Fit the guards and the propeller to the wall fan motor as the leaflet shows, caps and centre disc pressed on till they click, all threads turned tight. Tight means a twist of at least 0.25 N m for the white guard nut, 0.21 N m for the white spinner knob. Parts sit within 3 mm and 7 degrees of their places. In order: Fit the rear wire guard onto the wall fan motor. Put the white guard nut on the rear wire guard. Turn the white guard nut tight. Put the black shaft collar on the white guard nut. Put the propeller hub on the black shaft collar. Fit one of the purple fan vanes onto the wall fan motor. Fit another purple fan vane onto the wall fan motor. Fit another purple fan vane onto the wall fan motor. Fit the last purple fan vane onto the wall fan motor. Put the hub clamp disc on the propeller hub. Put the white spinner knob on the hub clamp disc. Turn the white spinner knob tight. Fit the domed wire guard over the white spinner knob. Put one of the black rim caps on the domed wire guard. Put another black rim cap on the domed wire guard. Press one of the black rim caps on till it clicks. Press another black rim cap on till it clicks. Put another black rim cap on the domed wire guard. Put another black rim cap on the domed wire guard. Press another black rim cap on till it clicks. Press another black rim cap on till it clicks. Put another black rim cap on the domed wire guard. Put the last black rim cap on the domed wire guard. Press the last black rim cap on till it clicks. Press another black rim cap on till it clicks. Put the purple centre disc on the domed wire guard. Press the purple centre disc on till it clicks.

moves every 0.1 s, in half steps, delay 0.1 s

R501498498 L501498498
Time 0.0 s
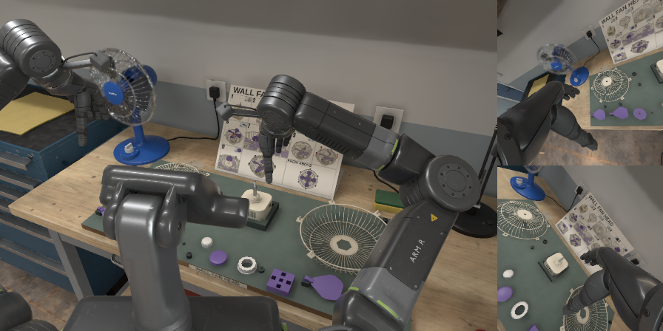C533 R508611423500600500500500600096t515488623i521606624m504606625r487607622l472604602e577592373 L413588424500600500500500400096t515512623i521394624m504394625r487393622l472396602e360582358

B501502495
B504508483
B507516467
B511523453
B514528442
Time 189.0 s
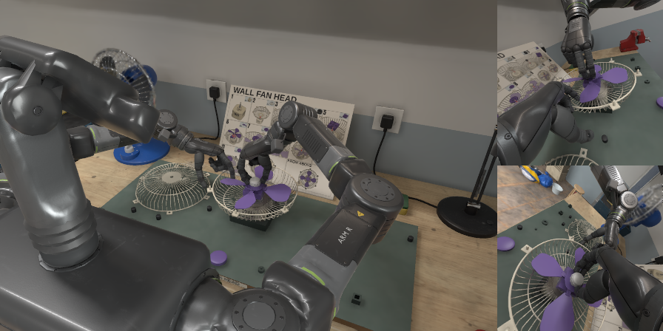C533 R500641450500600500404500529023t506526624i525564625m507564625r491541557l478540552e547601373 L474651463529588462404526489048t515496625i515411625m506456574r490460566l478461559e380607430

R500496496500474500500t500497500i500503499m500503500
Rm500501500
R503498495500500500500t501500500i500501500r500500501
R502498496t509506501i499497501m499496501r499500509l501499508 Li500501501
Rt509505501i499497501
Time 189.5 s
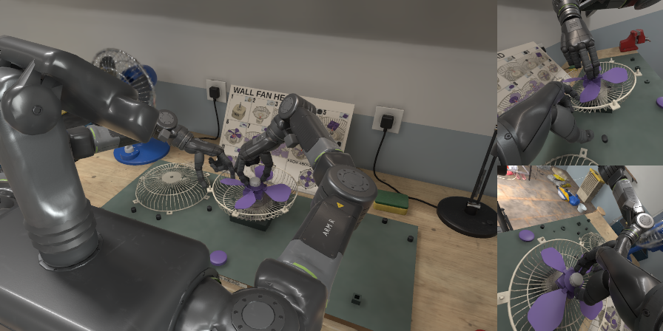C533 R500641450500600500400500503030t506523623i525568625m507567625r491541557l478540552e539601377 L474651463529588462404526489048t515496625i515411625m506456574r490460566l478461559e380607430

Rt507505500i499496500m499496500r499500507
Rt503500500i499494500m500494500
Ri499499500m500497500
Rt502512497i499495498m500496498r500500499l500500499
Rt503525493i498491497m500492496r500500497l500500497
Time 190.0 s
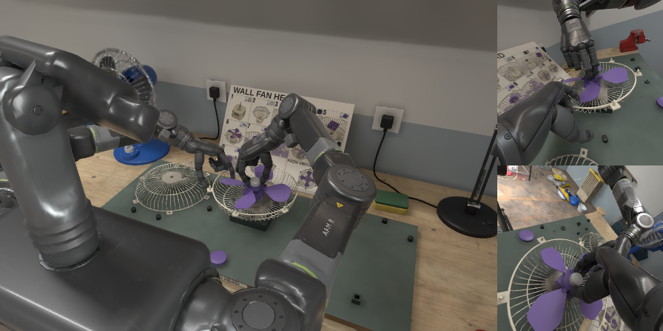C533 R500641450500600500400500503024t514524625i524564626m506562626r490540566l479539560e539601378 L474651463529588462404526489048t515496625i515411626m506456574r490460566l478461559e380607430

Rt503526493i499490497m500492496l501500497
R500498496500510500500t502522493r500500497
R500498496500532500500r500500497l501501497e534500481
R500498496500546500500t503524492i498488496m499490495
R500498496502550501500t505525492r500500497
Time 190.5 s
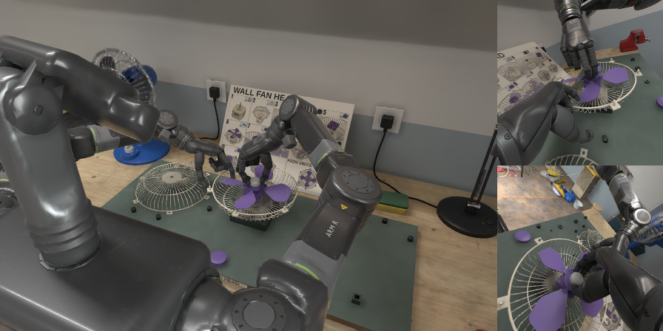C533 R500641450500600500401500514021t513527624i524564625m506562625r490540562l479539556e542601376 L474651463529588462404526489047t515496625i515411626m506456574r490460566l478461559e380607430

R499496497502552501500t507528490i497487495m499488494r500501497l500500498
R499496497500552500500t509529490i497487496m500488495l500500498 Li501500500
R499496497500538500500r500501497l500500498e522488482
R499496497502520501500t513528490l500501498
hold
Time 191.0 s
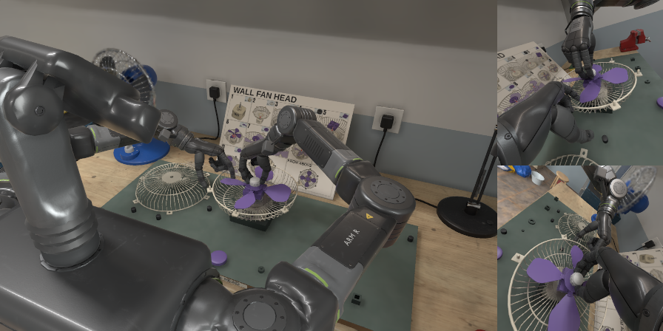C533 R500641450500600500416500554018t507529623i524562625m506562625r490541558l479540553e552600368 L474651463529588462404526489048t515496625i515411626m506456574r490460566l478461559e380607430

Rt516529489m499487494r500501499
hold
R499496497501500498500t508515496i499494498m499493497 Li500500499
Rt499500500i500499500m500499500r500499500
R500496496498482499500t499499500i500501500m500501500
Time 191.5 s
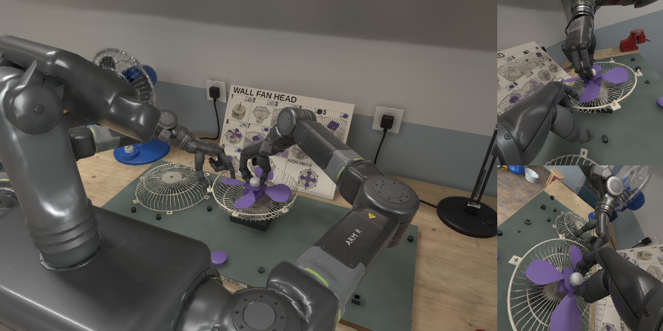C533 R500641450500600500417499556018t507529623i524562625m507562625r490542556l479541552e553600368 L474651463529588462404526489048t515496625i515411625m506456574r490460566l478461559e380607430

R500496496498452499500t500499500i500502500m500502500
R500498496500432500500t501499500i500502500m500502500
R501498498500426500500t501498500i500502500m500502500 Li501500501
R499498497500442500500t504497500i499505500m500504500r500499502l500500502
R500498496500472500500t507498501i499505500m500504500r500499506l500499503
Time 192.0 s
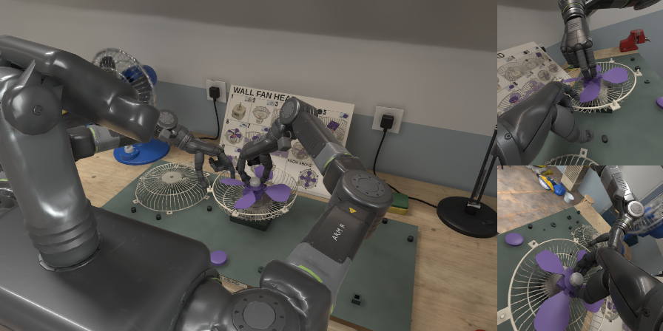C533 R500641450500600500401500515025t506526624i525565626m507565625r490541557l479541552e543601375 L474651463528588462404526489048t515496625i515410625m506456574r490460566l478461559e380607430

R503498495t508499501i499503500r500500505l501498504
Rt507501500r500500503l500499505
Rt503507500i500495500m500495500r500500505l500499505
Rt501506500m500495500l500500504 Li500501500
R499498497t500501500i500495500m500495500
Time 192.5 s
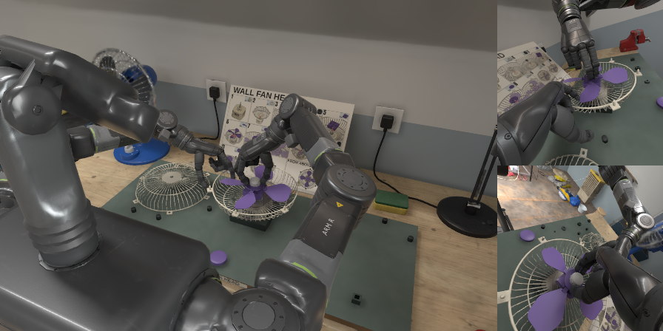C533 R500641450500600500400500502029t516525624i523568626m507568625r491540563l478539558e539600378 L474651463529588462404526489048t515496625i515410625m506456574r490460566l478461559e380607430

Rt499501500i500499500m500499500
Rt500513497i499495498m499495498r499500499l500500499
Rt502525493i499490497m499491496r500500497l501500497
Rt503532488i498486495m499487494
Rr500500497
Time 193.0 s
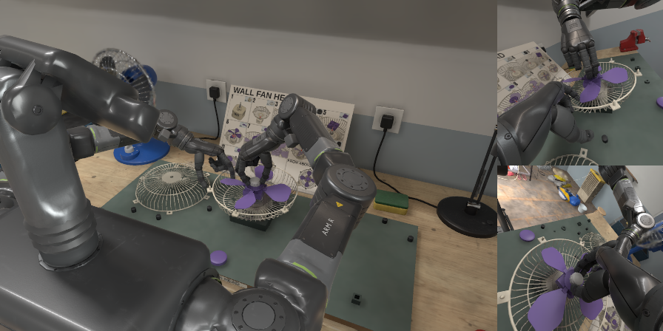C533 R500641450500600500400500502022t515527625i523564625m506564625r490540565l479539559e539600378 L474651463529588462404526489048t515496625i515411625m506456574r490460566l478461559e380607430

R499496497500508500500t503530488i498485495m500487494r500500497l501500497
R497496496500524500500m500487495e525500485
R497496496502534501500r500500497
R499496497502534501500r500500497l500500498
R499496497500526500500
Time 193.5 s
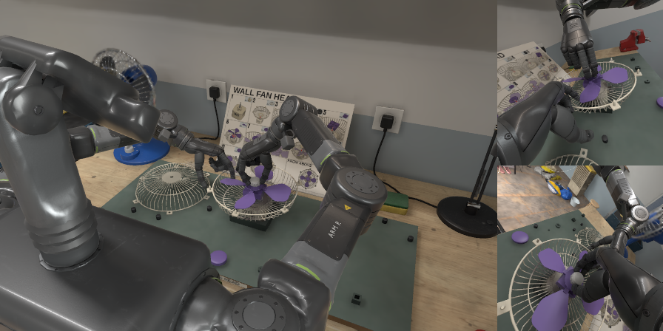C533 R500641450500600500402500517020t513528624i525564625m506563625r491540561l480539555e544601375 L474651463529588462404526489048t515496625i515411625m506456574r490460566l478461559e380607430

hold
Rt509530489r499501498l500501498
hold
hold
R499496497503514499500 Li500499500
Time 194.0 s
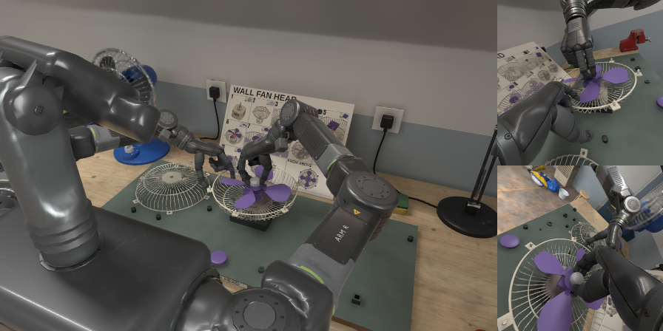C533 R500641450500600500404500528020t512528624i525563625m506563625r490540557l479540552e547601373 L474651463529588462404526489047t515496625i515411625m506456574r490460566l478461559e380607430

R499496497503526499500t510530488r500502499l500501499
R497496496500518500500
hold
R497496496500502500500
Rt512530488r500501500l500501500 Li501500500
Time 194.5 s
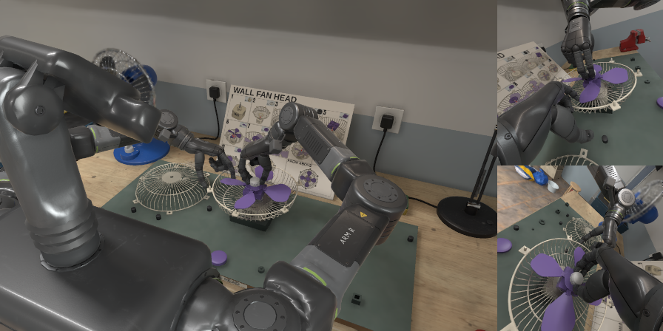C533 R500641450500600500408500540019t511529624i525563625m506562625r490542556l478541551e549601371 L474651463529588462404526489048t515496625i515410625m506456574r490460566l478461559e380607430

hold
Rt510523492i497489496m499491496
Rt503508498i499496499m500497499l500499500
R497496496500498500500t500499500i500501500m500501500r500499500
R498496495t500499500 Li501501501
R500496491t501499500i500502500m500502500
Rt501499500i500503500m500503500
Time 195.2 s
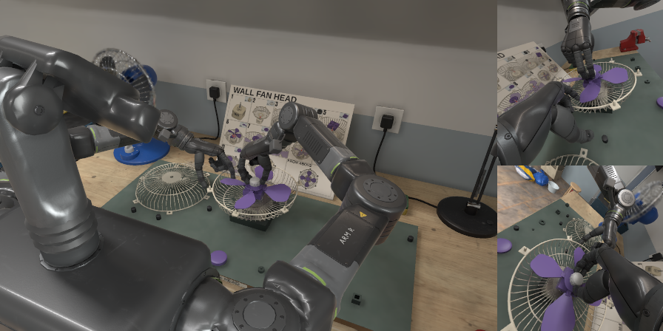C533 R500641450500600500408500539023t510525624i525564625m506563625r490542556l478541551e549601371 L474651463529588462404526489048t515496625i515410625m506456574r490460566l478461559e380607430

R501498494t502496500i500506500m500506500r500500501l501500501
Rt503496500m500506500r500498503l501498503 Li500501500
Rt504502500i499496500m500501500r500498510l501498509 Li500501499
Rt503502500i499496500m500501500r500499509
Rt502502500i499496500
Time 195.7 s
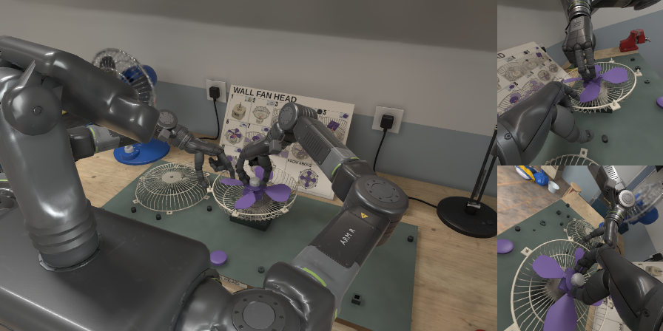C533 R500641449500600500408500539033t513522624i525569625m506570625r490540560l479539554e550601370 L474651463529588462404526489047t515496625i515411626m506456574r490460566l478461559e380607430

Ri500496500
hold
Ri500496500
Rt501512498i499496499m500495499r500500499l500500499
Rt502521494i498492497m500491497r500500497l501500497
R502498496500506500500t501516496i498494498m500493498e503494499 Li500500501
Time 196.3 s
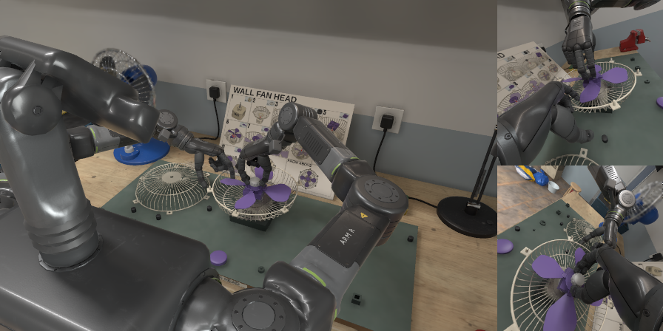C533 R500641449500600500408500539026t515525624i524563626m506569625r490540566l479539560e550601370 L474651463529588462404526489047t515496625i515411625m506456574r490460566l478461559e380607430

R501498498500516500500t501517495i498490496m500494498r500500497e510488494
R500496500500522500500t501520494i498488496m500492498r500500497l501500497
R500496500502524501500t502523493i498486496m499490497 Li501500500
R500496500502518501500t503527491i498485495m499489496r500500497
Rt505531488i498485494m499488495r500500497l500500498
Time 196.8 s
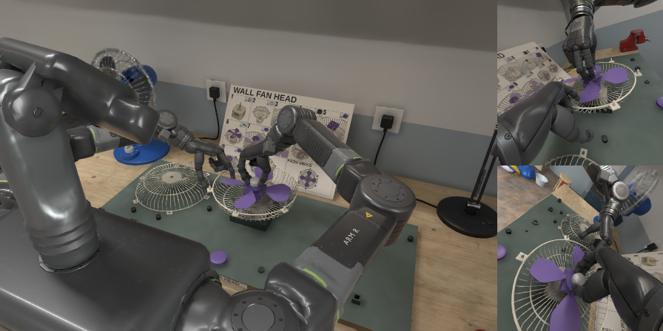C533 R500641449500600500414500552021t514528624i523561625m507565624r490540561l480539555e553599368 L474651463529588462404526489048t515496625i515411626m506456574r490460566l478461559e380607430

R502496501501504498500t506534486i497484493m499486494l500500498
Rr500501497
Rt507533486l500501498
R503496499502500501500 Li500500499
hold
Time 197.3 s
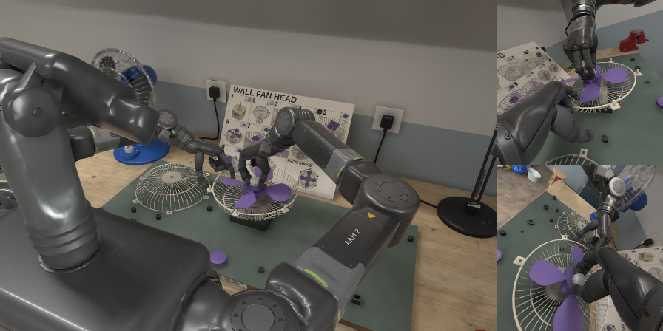C533 R500641449501600500417501555019t512529624i523561625m505565624r491541558l479539553e553599368 L474651463529588462404526489048t515496625i515411626m506456574r490460566l478461559e380607430

Rr499501499l500501499
R502496501500506500500 Li501500500
R502496501500518500500
R502496501500524500500r500502499l500501500 Li501501501
R502496501502520501500
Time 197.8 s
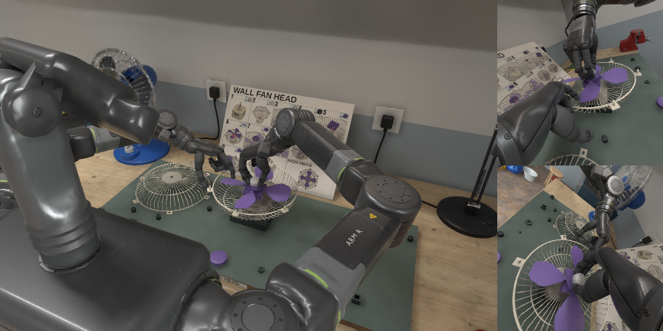C533 R500641449500600500420500560019t512529624i523561625m505565624r490542556l479541551e554599367 L474651463529588462404526489048t515496625i515410625m506456574r490460566l478461559e380607430

R502496501503514499500
R504496502501510498500
hold
hold
R503496499500498500500t507525490i499489496m500489495 L506498505
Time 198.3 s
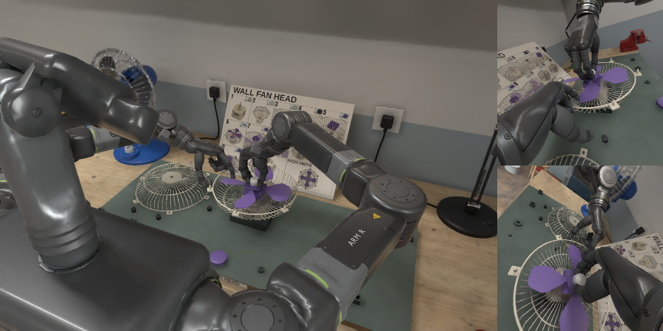C533 R500641449500600500427500568018t512529624i523559624m505565624r490543556l478542551e555598366 L474651463529588462404526488048t515496625i515410625m506456574r490460566l478461559e380607430

R503496499500492500500t502509498i500496499m500496499 L509494513
Rt500499500i500501500m500501500 L507478512i501501500
Rt499499500i499501500 L504458506i499500500
Rt499499500i499502500m500502500 L501452503i499500500
R502492496t499499500i499502500m500502500 L500456500e503472504
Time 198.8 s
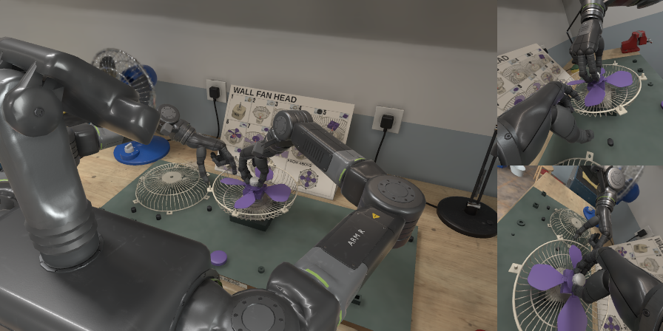C533 R500641449500600500424500565023t513527624i523561625m505567624r490543556l478542551e555598366 L475647466529588462404526489047t515496625i516411626m506456574r490460566l478461559e383605430

R502476496t500494500i500507500m500506500r500499501l500499501 L501472498e500482500
R501460498t502492500i500510500m500508501r500499502l501498503 L501488498
R501452498t502494500i501510500m501506501r500498506l501498505
R499454497t502498500i501505500m501502500r500499504
R500470496t501501500m501499500r500499507
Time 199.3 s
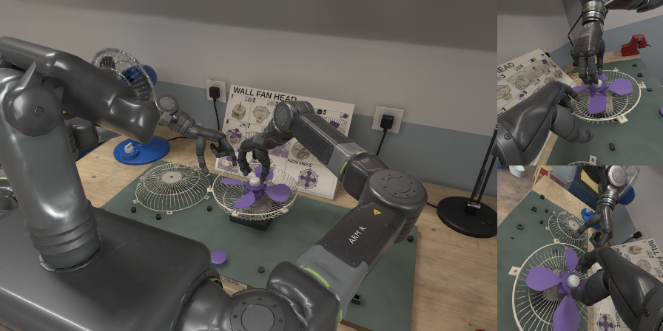C533 R500634449500600500424500566039t513519624i523572625m505575625r490542558l479540554e555595366 L475641466528588462404526489047t515496625i515411626m506456574r490460566l478461559e383602431

Rr500499505l500500502
Rt501501500r500498503
R501498498r500500502l500500502
Rl500500502 B500500501
B503504511
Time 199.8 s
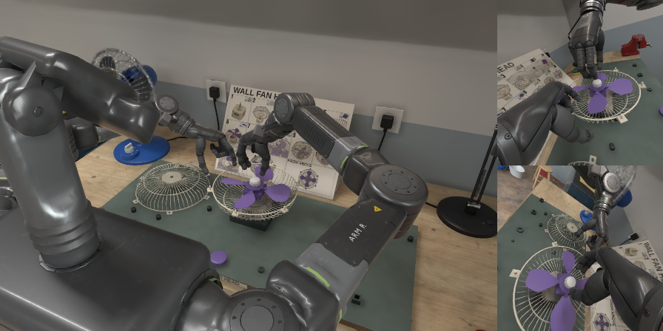C533 R500631449500600500424500565038t515520624i524573625m506574625r490540565l479539557e555593367 L475641466529588462404526489047t515496625i515411626m506456574r490460566l478461559e383602431

B507511528
B511518544
B514522554
B514522554
B512519546
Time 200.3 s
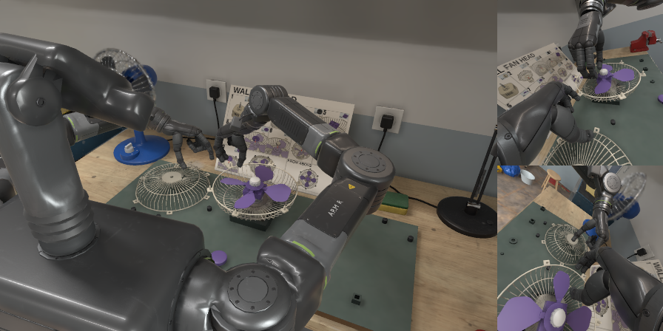C533 R480631461500600500417500556038t515520624i524573625m506574625r490540566l478539559e544593386 L454641475533588466406526477047t515496625i515411626m506456574r490460566l478461559e366602429

B508512530
hold
hold
hold
hold
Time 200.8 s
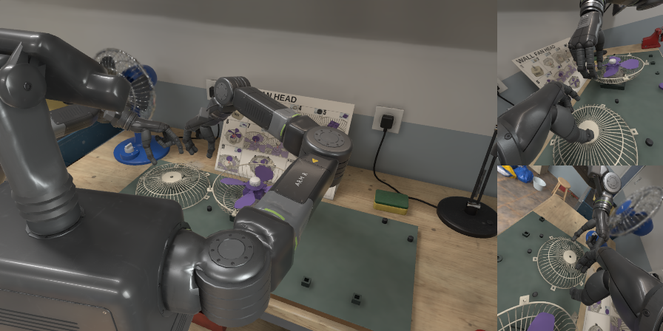C533 R463631469500600500412500548038t515520624i524573625m506574625r490540566l478539559e535593400 L436641480536588469409526469047t515496625i515411626m506456574r490460566l478461559e353602426

R492502503500498500500
hold
hold
hold
hold
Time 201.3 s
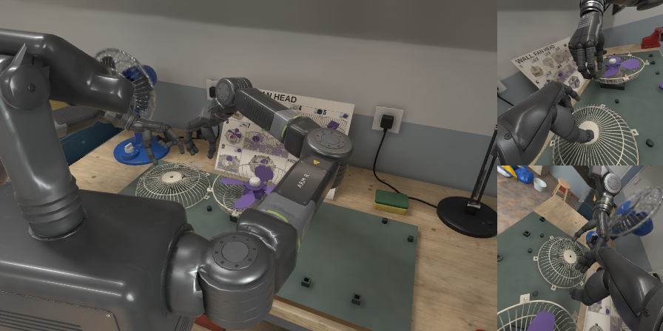C533 R463631469500600500412500547038t515520624i524573625m506574625r490540566l478539559e534593400 L435641480536588469409526469047t515496625i515411626m506456574r490460566l478461559e353602426

hold
Ri500501501
Rt500495501i499507502m499493497
Rt500484502i496518502m499482485
Rt500474500i494525499m499472466
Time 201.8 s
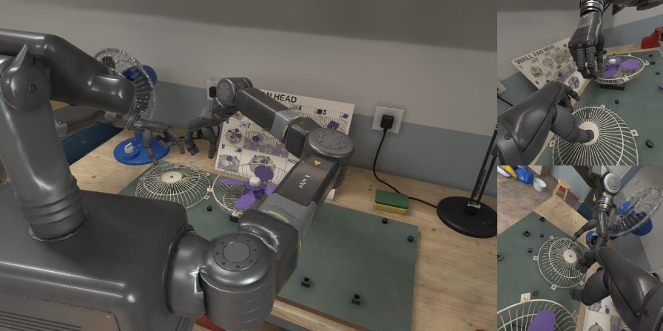C533 R463631469500600500412500547039t515520624i524575626m506572625r490540566l478539559e534593400 L436641480536588469409526469047t515496625i515411626m506456574r490460566l478461559e353602426

Rt500473498i493524497m500477459
Ri495515497m501489466
hold
Rm501500493
Rm500500498
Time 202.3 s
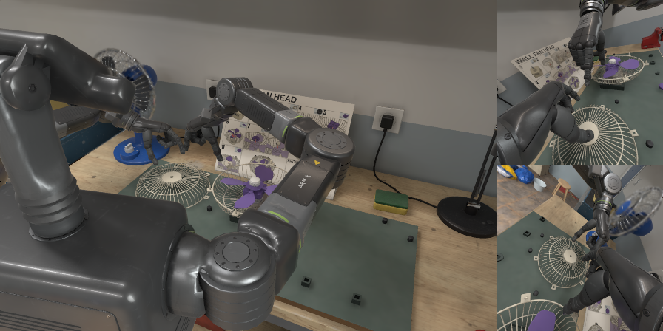C533 R463631469500600500412500547071t515489623i516605624m506543577r490540566l478539559e534593400 L436641480536588469409526469047t515496625i515411626m506456574r490460566l478461559e353602426

R501502498500504500500t500507501i499497501 L494500499500498500500t500497500i500503500
R499514497501518498500t500511501i499491501 L476504504501492503500t500491500i500508500
R497526496504534497500t500512501i500488502 L454508509502484505500t500496500i500503500
R495532497505550498500t500512500i500488500 L430514515504470511500t500501500i500499500
R495536497505560498500t500512500i500488500 L415518519502458514500t500498500i500503500e434482466
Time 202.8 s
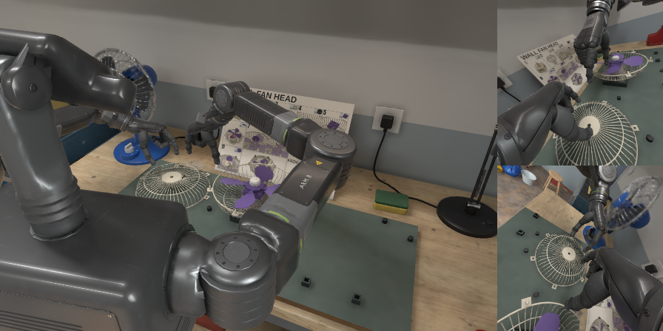C533 R463635469502600501422501562055t515500624i515595626m506544575r490540566l478539559e537593399 L429643482536589473411524461039t515490625i515416626m506456574r490460566l478461559e345602422

R497536496504566495500t500512500i500489500 L408520520501452516500e433472459
R499534497504568495500t500513500i500488500 L407524522500448518500i500504500
R499532497504570495500t500512500i500488500 L409526523499446520500t500496500i500503500
R501536498503570495500t500510500i500488500 L412530522498448519500t501492499i501509499m500500499r500500499
R503534499501570494500t500508500i500493500 L416532522497452516500t500501500i500501500m500501500r500499500
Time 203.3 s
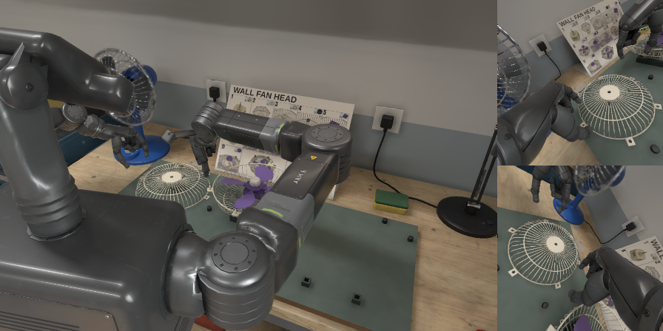C533 R462644469506600502467500594029t515517625i515578625m506543575r490540566l478539559e534591400 L406650489531594487433512427035t515488625i515419626m506456574r490460566l479461559e332596414

R503536499501568494500t500502500i500494500e440506529 L429534519496460513500t501500500i500499500m500500501e486478487
R504538497501564494500t500503500i500496500 L452532512496474509500t500502500m500500501
R504536495499560493500t501504499i501493499m500500499 L473526505497486505500
R504530495498546495500t500500499i500499500m500501500 L491514500500494504500
R504524495499532497500t500501500m500501500 L501502498501498503500
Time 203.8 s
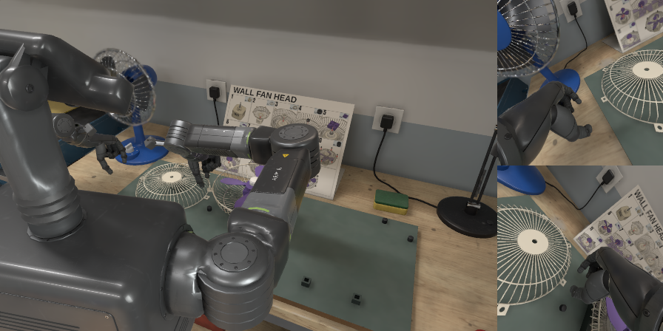C533 R463655469512599497528500596017t515524624i515568625m506543574r490540566l478539559e519594407 L389659494524597493458504409032t515486624i515421625m506456575r490459566l478461559e328592410

R504512497501516498500i499502500m500500501 Lr500501500
hold
hold
R502516496 L501504498
R501536498 L500512500
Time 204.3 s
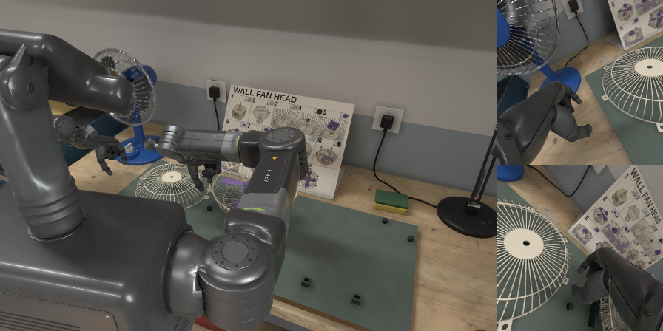C533 R463658468513599495542500591016t515525624i515569625m506544575r490540566l478539559e515597408 L389659494523597493459503409032t515486624i515421625m506456575r490460566l478461559e328592411

R495542502499500502500e485520504 L500514500
R487534505500500504500 L503514499
R473520509501500507500 L502514496
R464506514505500509500 L502512496
R456498517506498510500 L501506498
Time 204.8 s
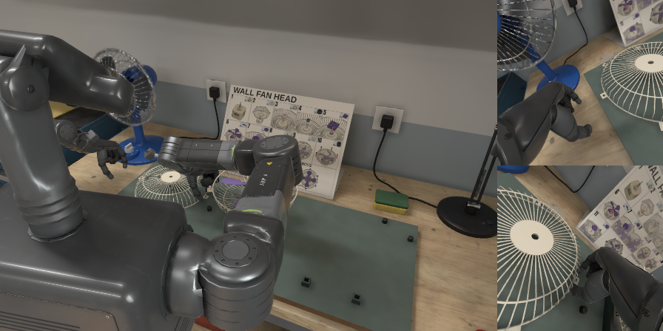C533 R460668470510599494542501591016t515525624i515569625m506544575r490540566l478539559e512602409 L388664494523597493459503409032t515486624i515421625m506456575r490460566l478461559e329594411

R456498517506500512500i500499500
R462498515506500512500
R470498512505500509500
R487498505
R504498495
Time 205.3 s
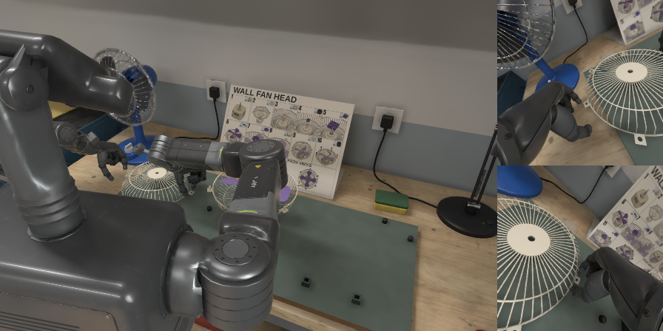C533 R449668475501600499541501591016t515525624i515568625m506543575r490540566l478539559e505605410 L388665494523597493459503409032t515486624i515421625m506456575r490460566l478461559e329595411

R510498494
hold
hold
hold
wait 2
R503498499
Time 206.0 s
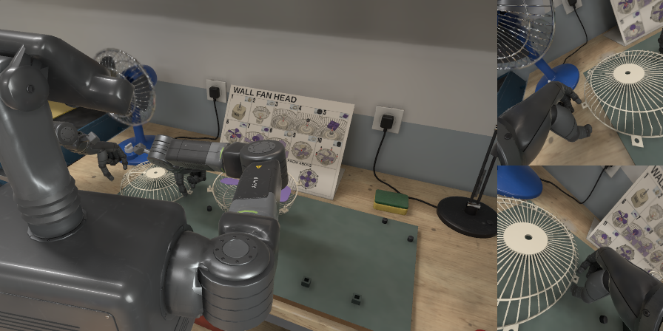C533 R449668475500600499541501591016t515525624i515568625m506543575r490540566l478539559e505605410 L388665494523597493459503409032t515486624i515421625m506456575r490460566l478461559e329595411

hold
hold
hold
R502498496502498501500 L503508495
R504498497 L503516490500498500500
R505498498500498500500 L504516491
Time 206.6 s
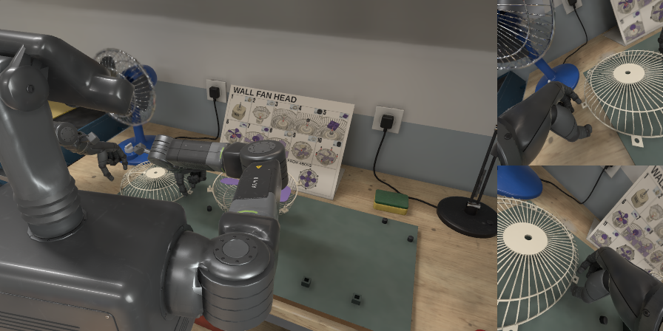C533 R449668475500600500541500591016t515525624i515568625m506543575r490540566l478539559e506605410 L388666494523597493459504409032t515486624i515421625m506456575r490460566l478461559e329595411

L503512495
R501498498 L502512496
L501512498
L501508498
hold
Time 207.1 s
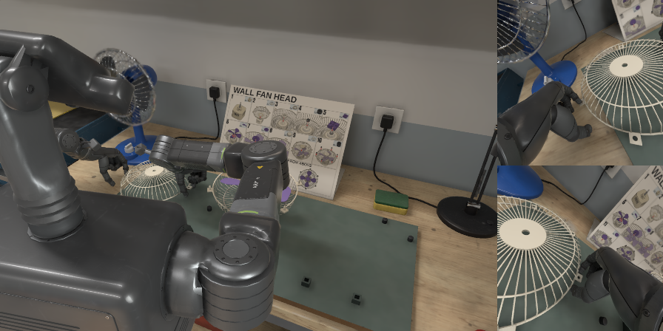C533 R450668475500600499540500592016t515525624i515568625m506543575r490540566l478539559e506605410 L389670493524597493459504409032t515486624i515421625m506456575r490460566l478461559e329597412

hold
Rt500503500i500498500
Rt500505500i500492500
Rt500505500i501491500 Li500499500
Rt500505500i500495500
Rt500504500i500496500
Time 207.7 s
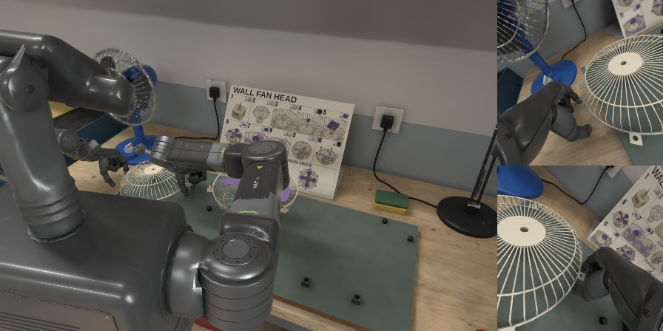C533 R450668475500600499540500592008t515530624i516561625m506543575r490540566l478539559e506605410 L388671493524597493459504409032t515486624i515421625m506456575r490460566l478461559e329597412

Rt500504500i500498500
Rt500502499i500497499m500500499
Rt500506498i501493498m500500498r500500498l501500499
Rt500501500i500499500m500500499r499500500l501500501
Rt500504499i500497499r500500499l501500500
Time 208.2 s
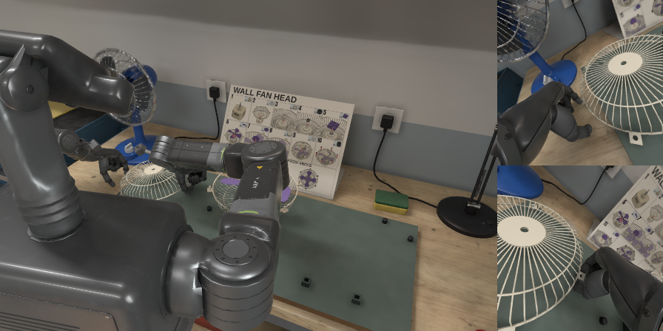C533 R450668475500600499540500592000t515535624i516556625m506544574r490541566l479539559e506605410 L388671493524597493459504409032t515486624i515421625m506456575r490460566l478461559e329597412

Rt501506498i501495498m500500497r500500497l500500498 L504496497i499500500
Rt500499501i500503501m500500501r500500501l500500501 L504494497
Ri499505502r500500501l500500501 L502492496
Rt500498501i500503501m500500502 L501486498
Rt501505498i501495498m500500498r500500498l500500499 L504484502
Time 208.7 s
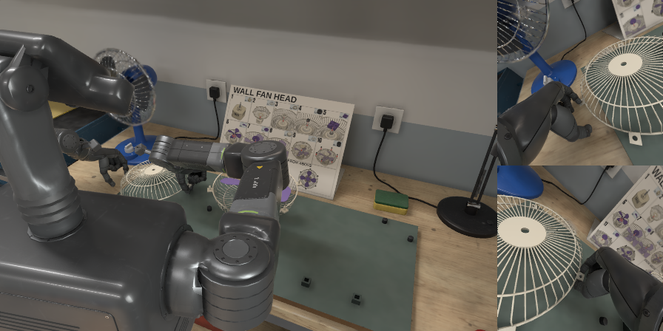C533 R450668475500600499540500592000t515536624i516557625m506543574r490540566l479539559e506605410 L389670493524597493459503409033t515486624i514421625m506456575r490460566l478461559e329597412

Rm500500497r500500497l500500497 L512488526497500492500
Rt500504499i500496499m500500497 L521498548495498487500i501500500
Rt500505499i500496499m500500497r500500497l501501497 L519518534495500491500
Rt500507498i501494498m500500497r500500497 L512528508e520520514
Rt500506498m500500497l501501498 L504518495e504506500
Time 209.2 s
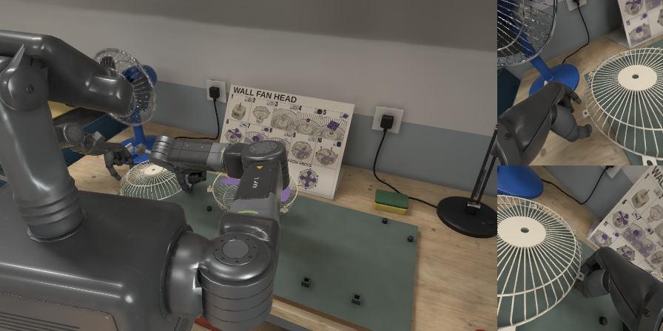C533 R450668475500600499540500592000t516539623i517553624m506544571r490540563l479539556e506605410 L392670500530595490460503409033t515486624i515421625m506456575r490460566l478461559e335602416

Rt500503499i500497499m500500497r500500497l500500498 Le502502501
Rt500501500i500499500m500500497l500500498
Rt500499500i500501500r500501498l500501498
Ri500501501m500500499r500501500l500501500
Rt500499501i500501501m500500502r500501501l500500502
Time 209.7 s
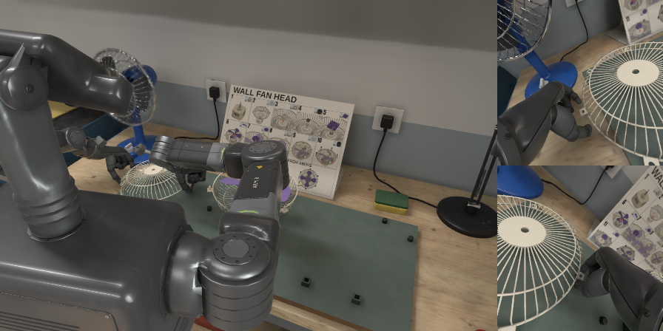C533 R450668475500600500540500592000t515539623i517553624m506544566r490540559l479540553e506605410 L392673500530595490460503409033t515486624i515421625m506456575r490460566l478461559e336602416

Ri499501501m500500503r500500503 L501496498
Rm500500503l500499503 L501496498
Rt500501500i500499500m500500503r500500503
hold
Rm500500502r500500502l501499501
Rl501499501
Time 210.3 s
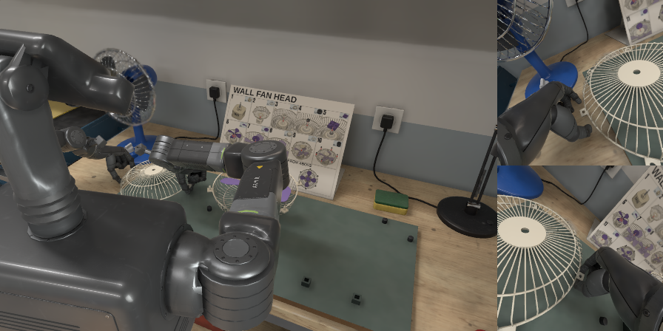C533 R450668475500600499540500592000t515537624i516555626m506544570r490541563l478540557e506605410 L392673500530595490460503409033t515486624i515421625m506456575r490460566l478461559e336602416

Rm500500501 L504498497499500497500
Rm500500501l500500501 L504502497
L506502496499500497500
R499498497m500500501r500500501 L512498494
R496496498 L512496493
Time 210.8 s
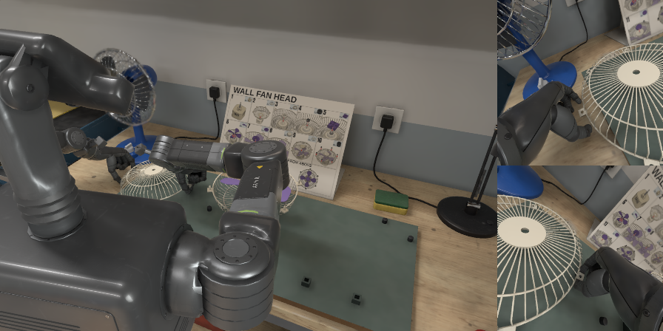C533 R450668475500600499540500592000t515537624i516555626m506544572r490541564l479539558e506605410 L393673500532594490460503409033t515486624i515421625m506456575r490460566l478461559e336603416

R496496498 L512494493
R498496499
R500494500 L506492496
R499488497e497488501 L504486495
R499482497 L504480495
